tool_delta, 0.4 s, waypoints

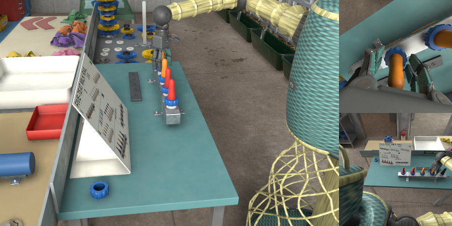R -27 603 1520, 0 100 0, -58 0 -81, 64. Base. Camera 717, 1 50 87, 100 -2 0

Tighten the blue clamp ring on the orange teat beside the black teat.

R500500500500500472482
